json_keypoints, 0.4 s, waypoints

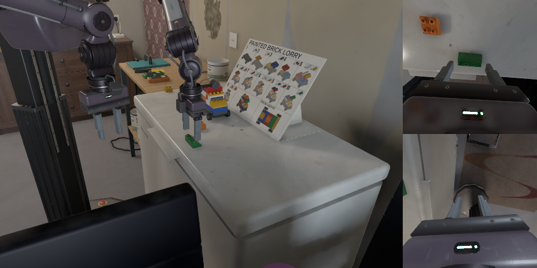R 362 -231 123, 0 0 -100, -50 -86 0, 38. L 515 -19 47, 0 0 -100, 70 -72 0, 77. Base. Camera 802 -813 475, -27 84 -46, 95 31 0
{"right": {"points": [361.2, -231.0, 242.5, 376.5, -206.2, 122.5, 347.0, -256.5, 122.6]}, "left": {"points": [514.6, -18.9, 166.7, 548.4, -53.3, 46.7, 480.9, 15.8, 46.7]}, "base": [0.0, 0.0, 0.000]}

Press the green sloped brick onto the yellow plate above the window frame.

{"right": {"points": [361.7, -230.4, 242.4, 376.7, -205.4, 122.4, 347.4, -255.8, 122.4]}, "left": {"points": [514.4, -17.3, 166.0, 548.7, -52.2, 46.3, 481.2, 16.9, 45.8]}, "base": [0.1, 0.0, 0.000]}
